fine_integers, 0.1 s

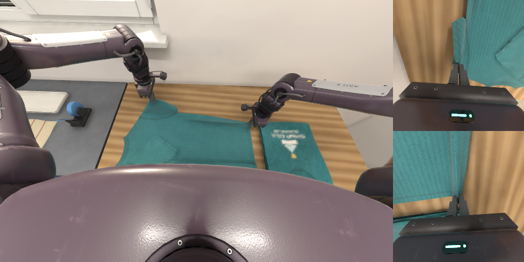R 474 -277 52, 11 0 -99, 99 -1 11, 4. L 547 242 133, 1 0 -100, -100 1 -1, 2. Base. Camera 119 2 664, 43 2 -90, 4 -100 0
47371,-27697,5212,21771,21554,1156,445,54747,24199,13306,-22014,22311,-114,242,0,0,0

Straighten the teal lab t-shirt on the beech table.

46548,-27666,5574,21583,21383,1527,644,51699,24195,14493,-22043,22340,-66,532,20,-1,0
